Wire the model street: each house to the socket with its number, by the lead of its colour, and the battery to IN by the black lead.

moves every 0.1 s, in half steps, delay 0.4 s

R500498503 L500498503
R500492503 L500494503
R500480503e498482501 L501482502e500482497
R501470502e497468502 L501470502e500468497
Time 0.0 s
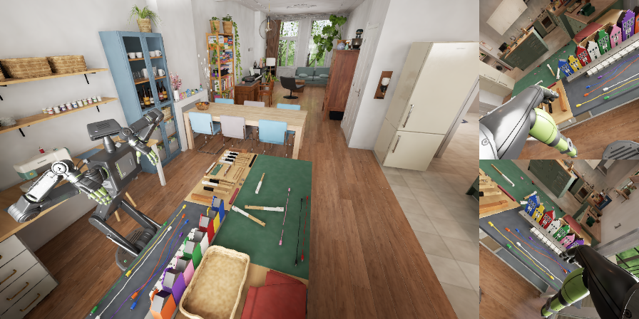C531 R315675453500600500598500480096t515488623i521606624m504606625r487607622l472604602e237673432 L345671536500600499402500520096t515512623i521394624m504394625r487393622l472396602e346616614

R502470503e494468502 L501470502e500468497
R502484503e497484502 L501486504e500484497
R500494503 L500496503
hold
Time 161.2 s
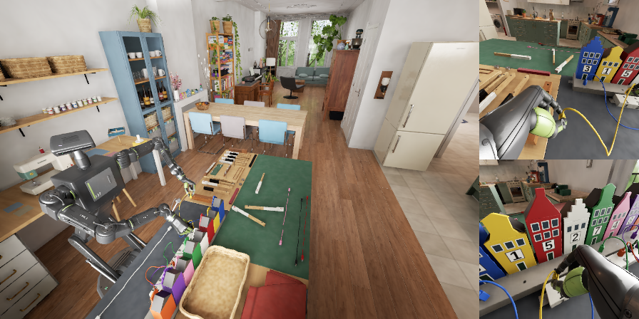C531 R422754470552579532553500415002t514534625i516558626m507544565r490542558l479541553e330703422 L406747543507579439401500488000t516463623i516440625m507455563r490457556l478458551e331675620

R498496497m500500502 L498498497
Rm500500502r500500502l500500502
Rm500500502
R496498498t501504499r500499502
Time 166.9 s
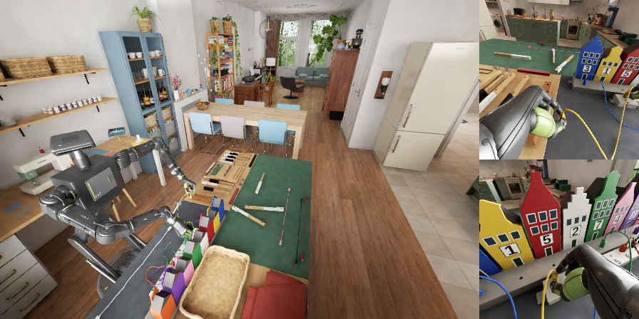C531 R422759469550580533552502415009t515529624i515564625m506543574r490540566l479539560e329705423 L406747543507579439401500488000t515463623i516440625m507455563r490457556l478458551e331675620

hold
hold
hold
R496496498t500504500i500497500
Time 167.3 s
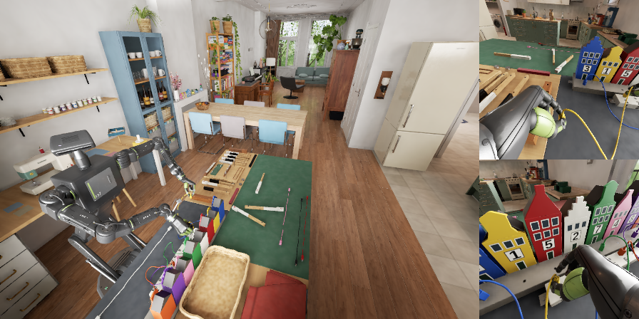C531 R422755470551580533552502415009t515529624i515564625m506543574r490540566l479539560e330703423 L406747543507579439401500488000t515463623i516440625m507455563r490457556l478458551e331675620

R493496498
Rt500504500i500496500
Rt500504500i501496500
R497500500t500504500i501496500
R497502500t500504500i501496500
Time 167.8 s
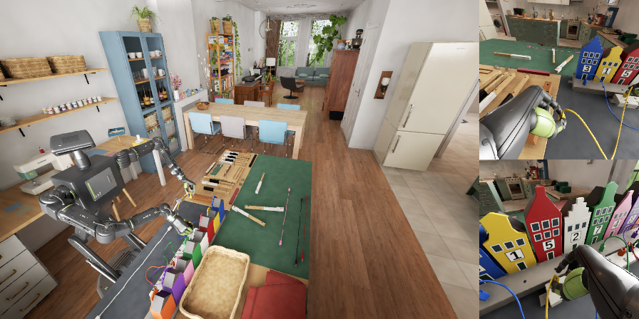C531 R422754470550580533553502415007t515531624i515563625m506543574r490540566l479539560e330703423 L406747543507579439401500488000t515463623i516440625m507455563r490457556l478458551e331675620

R497504500t500504500i500496500
R498504497t500499500i500496500
Ri500496500
Rt500504499i501497499m500500499l500500499
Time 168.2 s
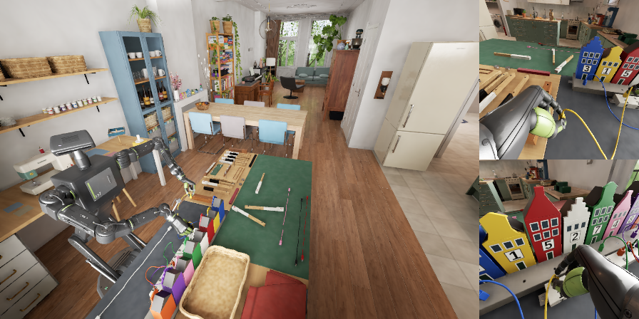C531 R422755469551580533552502415000t515536624i516558625m506543574r490540566l479539560e330703422 L406747543507579439401500488000t515463623i516440625m507455563r490457556l478458551e331675620

Rt500509498i501494498m500500497r500500497l501500497 Lt502491497
hold
Rt500508498m500500497r500500497l501501497
Rt500508498m500500497r500500497l500500497
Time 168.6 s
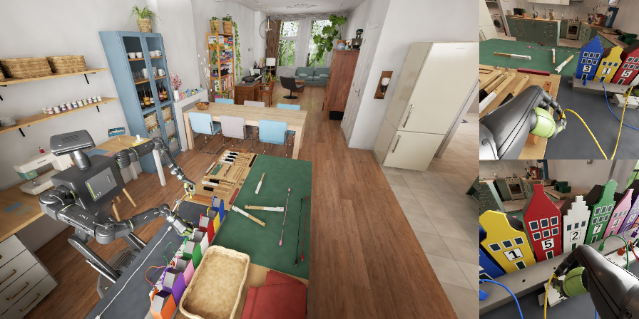C531 R422755469551580533552502415000t516536624i516554626m506543574r490540566l479539560e330704422 L406747543507579439401500488000t515463623i516440625m507455563r490457556l478458551e331675620

Ri501493498m500500497l500500498
Rm500500497r500500497l500500498
Rt500510497i501491497m500500497r500501498l500501498
R498502497t501517494i503485494m500500497
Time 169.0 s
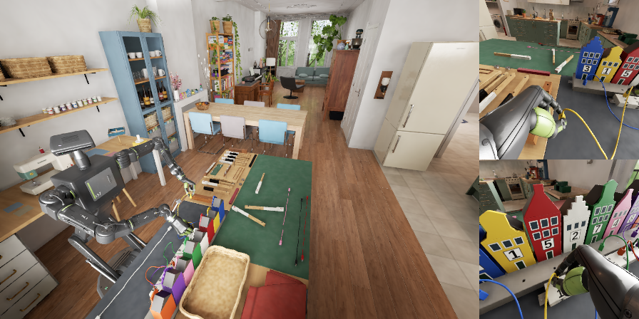C531 R422755469551580533553502415000t516538624i516555626m506543571r490540562l479539556e330704422 L406747543507579439401500488000t515463623i516440625m507455563r490457556l478458551e331675619

R498506497t502521491i504481491r499501498l500501499
R495512497i503480491m500501498l500501499
R493518498t501521492m500501498r500501498l500501498
R492526499m500501498
R492532499r500501499l500501499
